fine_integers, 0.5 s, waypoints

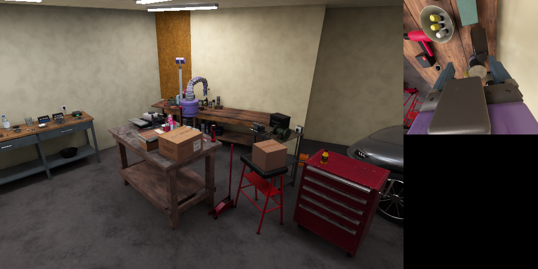R 679 -16 149, -1 0 -100, 100 -2 -1, 82. Base. Camera -3690 -1971 1391, 83 39 -40, 42 -91 0
67914,-1580,14944,-22348,-21903,112,8201,0,0,0

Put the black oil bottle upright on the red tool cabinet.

72178,-1574,11458,-22431,-21929,-76,8200,-7,6,9
